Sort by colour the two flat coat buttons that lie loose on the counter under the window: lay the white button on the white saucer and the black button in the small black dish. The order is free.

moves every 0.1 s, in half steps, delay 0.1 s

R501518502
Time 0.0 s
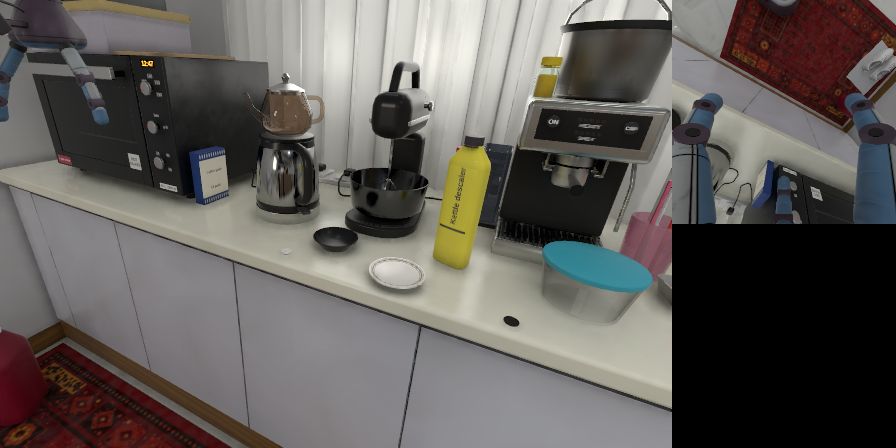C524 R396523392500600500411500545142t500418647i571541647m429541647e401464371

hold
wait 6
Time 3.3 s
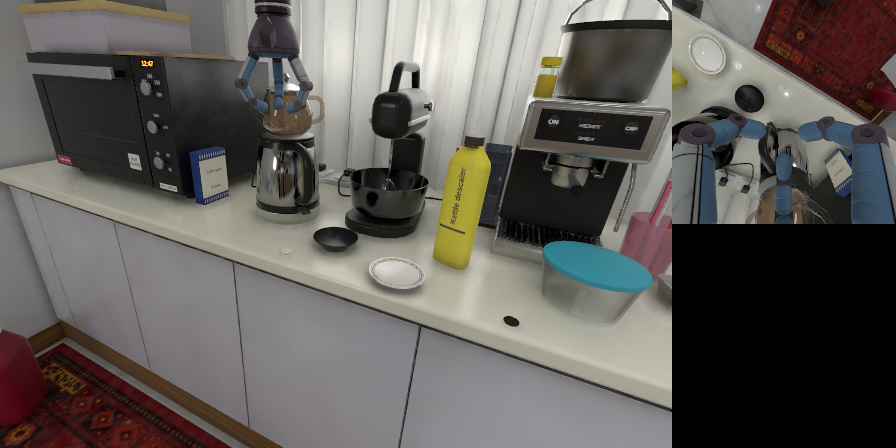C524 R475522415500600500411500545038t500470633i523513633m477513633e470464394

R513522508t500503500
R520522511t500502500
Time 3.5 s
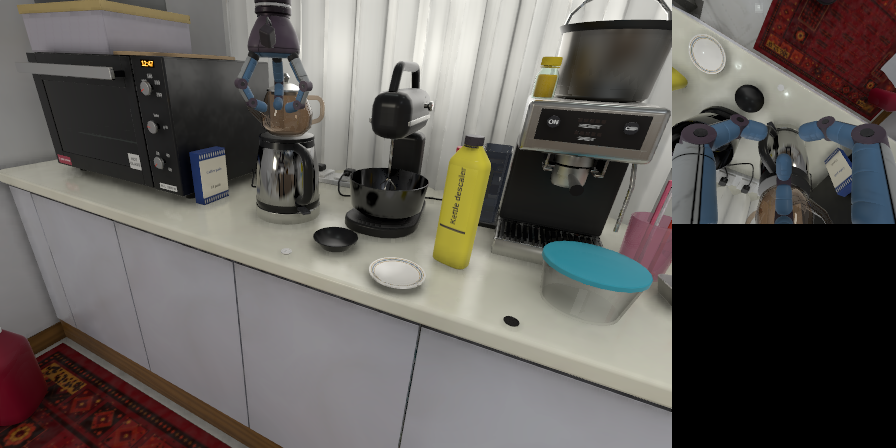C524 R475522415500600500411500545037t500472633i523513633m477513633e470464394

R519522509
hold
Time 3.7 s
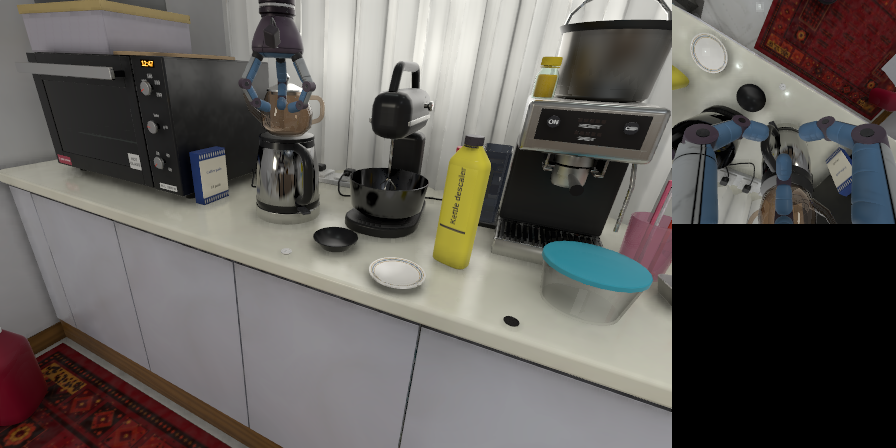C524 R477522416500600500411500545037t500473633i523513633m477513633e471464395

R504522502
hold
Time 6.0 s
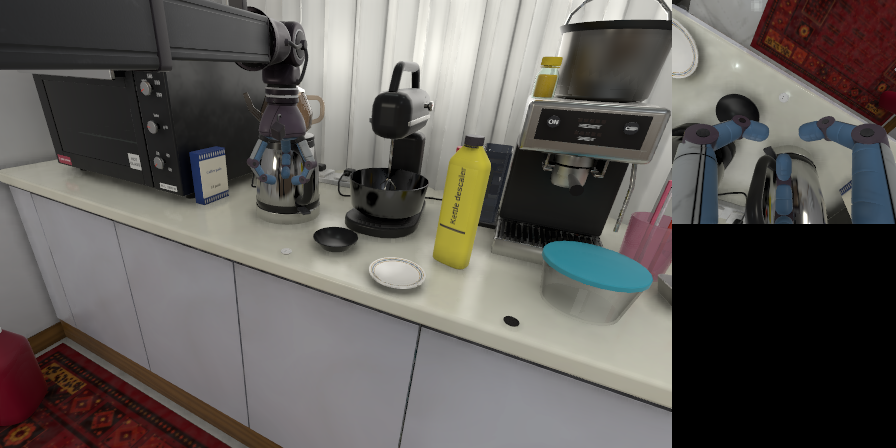C524 R478558416500600500411500545037t500474633i523513633m477513633e472499395

R501592502e491554480
R501590502e491554480
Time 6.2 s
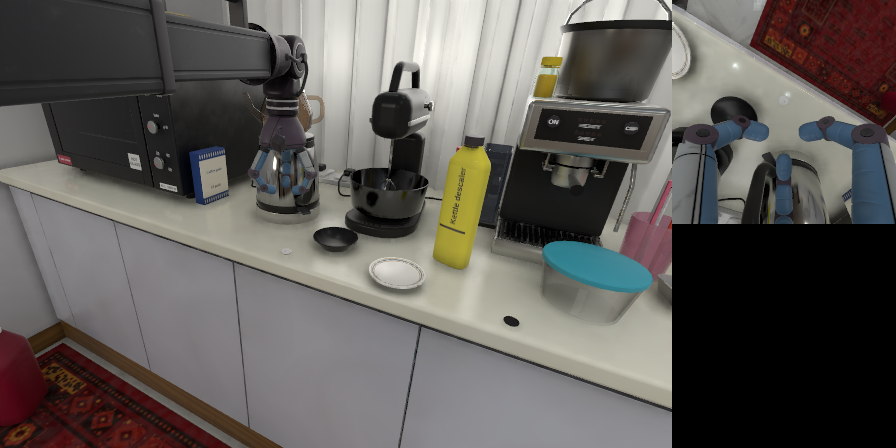C524 R478563416500600500411500545037t500474633i523513633m477513633e472504395

R501592502e492554481
R501592502e492554481
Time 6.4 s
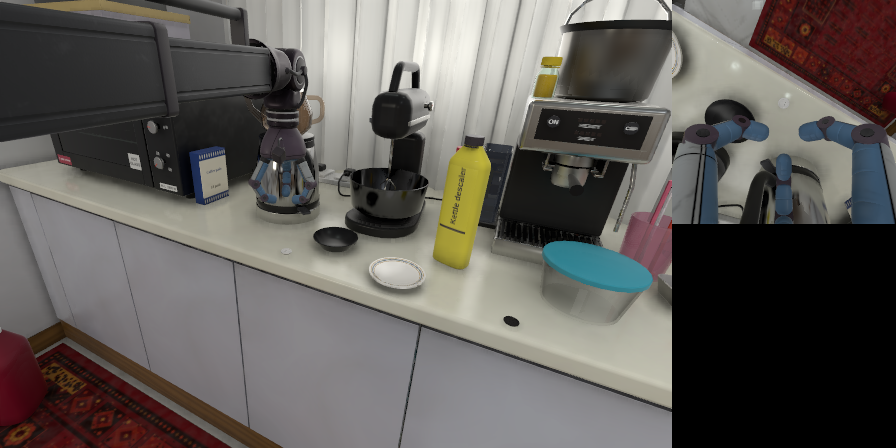C524 R478568416500600500411500545037t500474633i523513633m477513633e472509395

R501592502e492554481
R501590502e492554481
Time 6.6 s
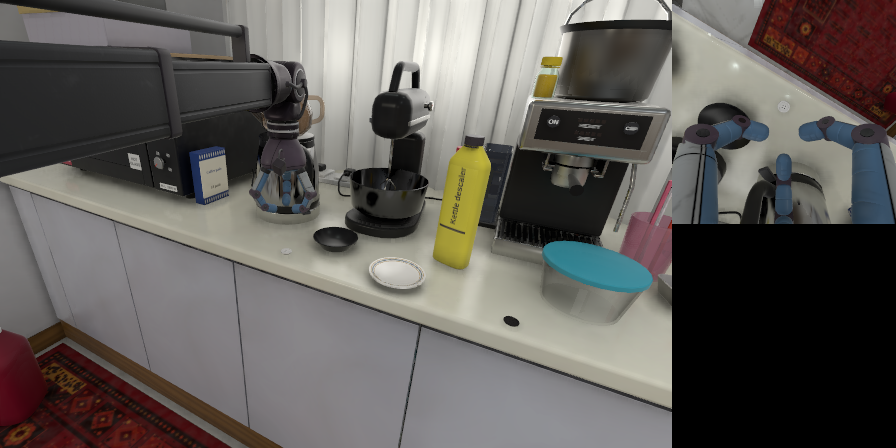C524 R478573416500600500411500545037t500474633i523513633m477513633e472514395

R501592502e492554481
R501592502e490554483
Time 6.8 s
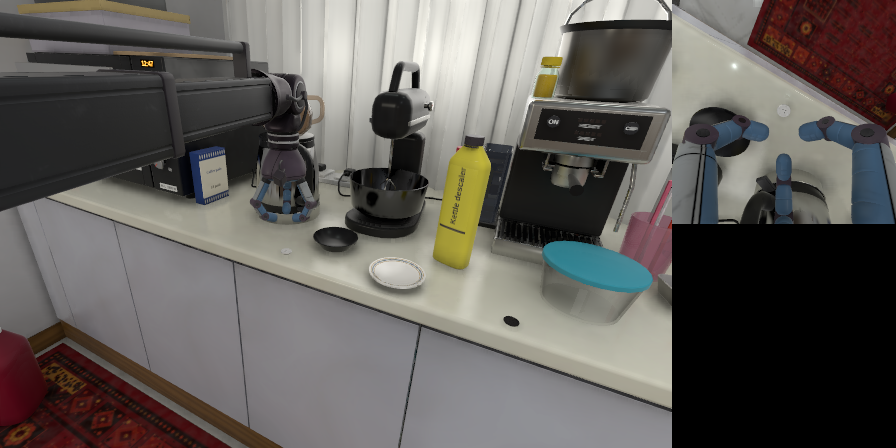C524 R478578416500600500411500545037t500474633i523513633m477513633e472519395

R501590502e490554483
R501586502e490554483
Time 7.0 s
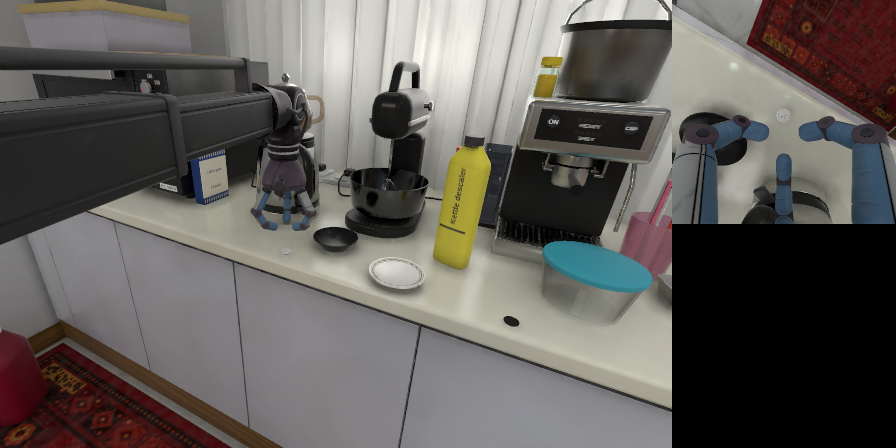C524 R478583416500600500411500545037t500474633i523513633m477513633e472524394

R501576502e490554483
R501564502e490542483
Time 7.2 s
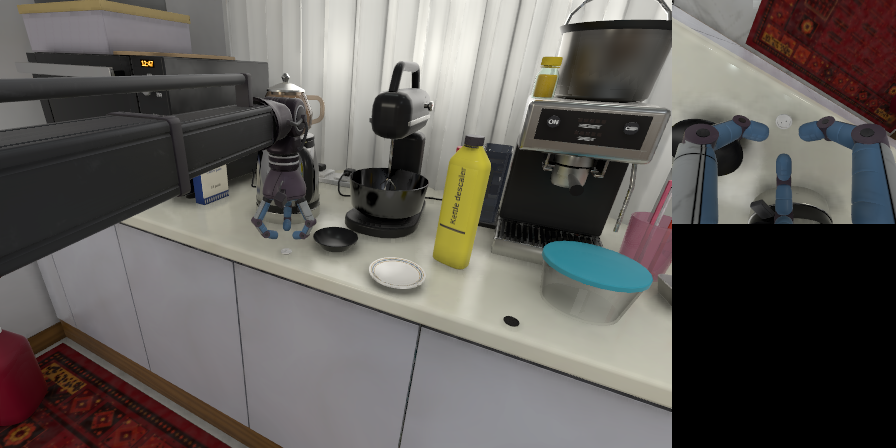C524 R478588416500600500411500545037t500474633i523513633m477513633e472529394

R501550502e490526483
hold
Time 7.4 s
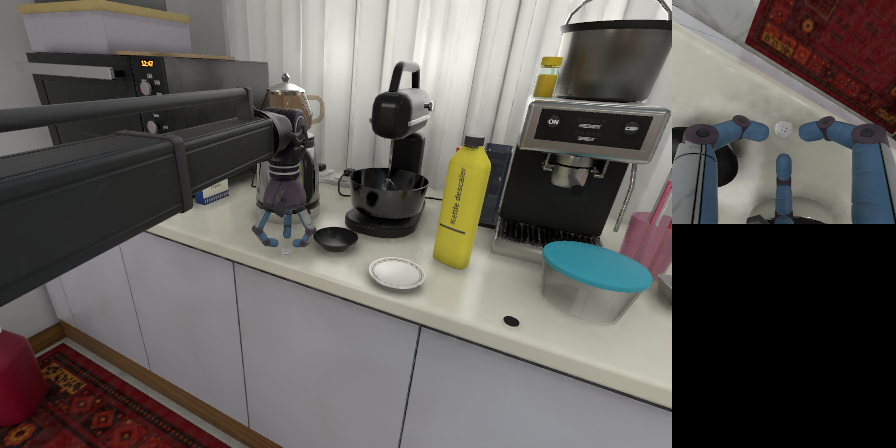C524 R478592416500600500411500545037t500474633i523513633m477513633e472533394

hold
hold
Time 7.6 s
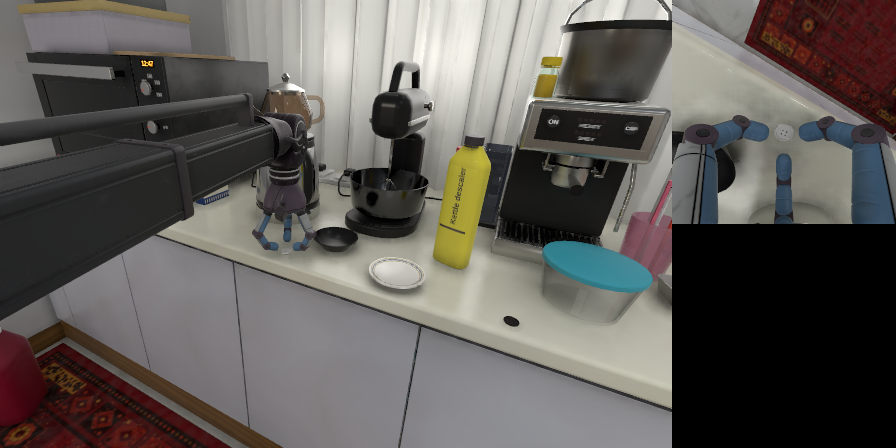C524 R478594416500600500411500545037t500474633i523513633m477513633e472535394

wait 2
R501526502
R501528502
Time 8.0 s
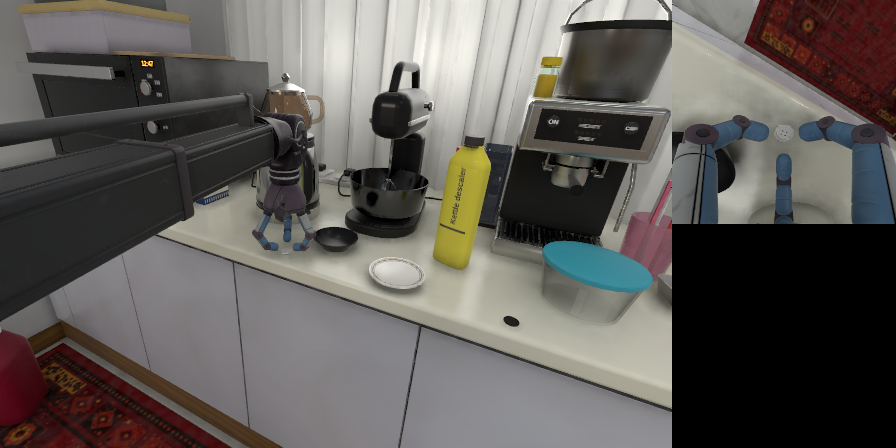C524 R478594416500600500411500545037t500474633i523513633m477513633e472535394

R501530502
R501530502
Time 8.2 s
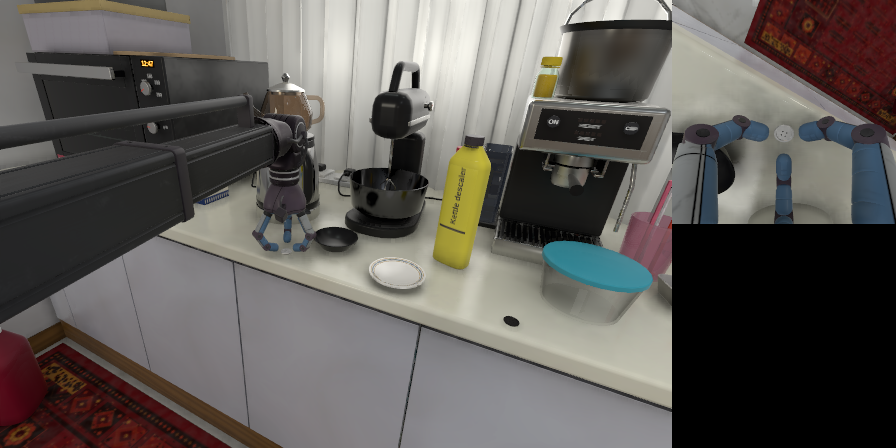C524 R478594416500600500411500545037t500474633i523513633m477513633e472535394

R501532502
R501534502
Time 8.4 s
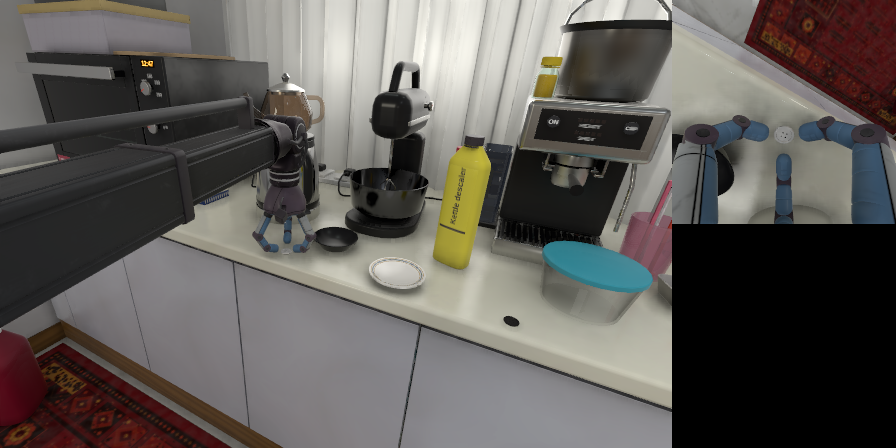C524 R478595416500600500411500545037t500474633i523513633m477513633e472536394

R501534502
R498534501
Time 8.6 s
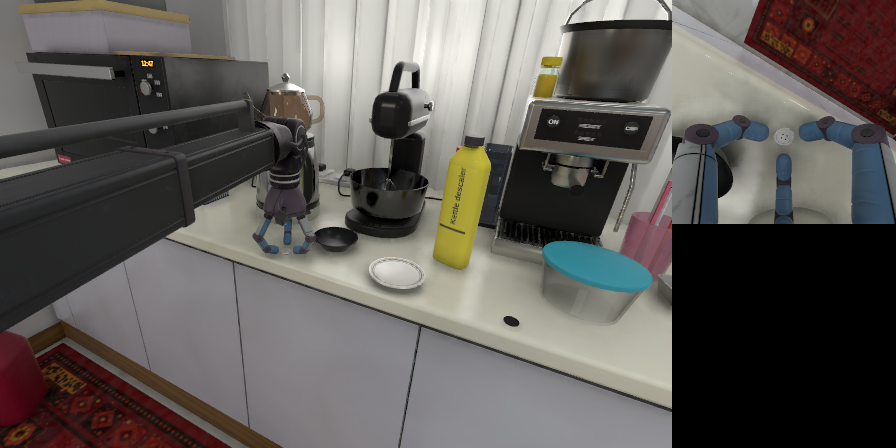C524 R478596416500600500411500545037t500474633i523513633m477513633e472537394

R498534501
R501534502
